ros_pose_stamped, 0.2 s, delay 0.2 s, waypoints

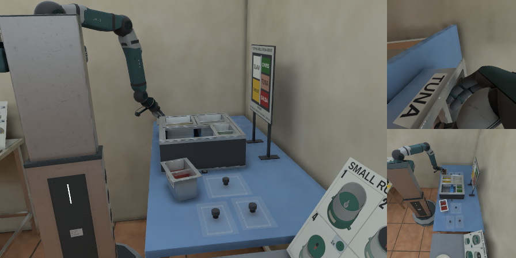R 403 -458 862, -15 -61 -78, 98 -17 -5, 30, tips 15 24 124, 24 69 126, 7 69 125. Base. Camera -1233 -242 1326, 93 -22 -30, -24 -97 -4
pose: {position: {x: 0.4031, y: -0.4580, z: 0.8619}, orientation: {x: 0.717, y: 0.614, z: -0.269, w: 0.192}}
gripper: {position: 0.0303}
thumb: {thumb_x: 0.0149, thumb_y: 0.0241, thumb_z: 0.1240}
index: {index_x: 0.0235, index_y: 0.0694, index_z: 0.1257}
middle: {middle_x: 0.0066, middle_y: 0.0695, middle_z: 0.1252}
base: {forward: 0.0000, left: 0.0000, turn_left: 0.000}

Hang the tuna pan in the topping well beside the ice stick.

pose: {position: {x: 0.4031, y: -0.4580, z: 0.8528}, orientation: {x: 0.715, y: 0.618, z: -0.269, w: 0.186}}
gripper: {position: 0.0292}
thumb: {thumb_x: 0.0150, thumb_y: 0.0260, thumb_z: 0.1240}
index: {index_x: 0.0238, index_y: 0.0664, index_z: 0.1256}
middle: {middle_x: 0.0066, middle_y: 0.0670, middle_z: 0.1252}
base: {forward: 0.0004, left: 0.0000, turn_left: 0.000}
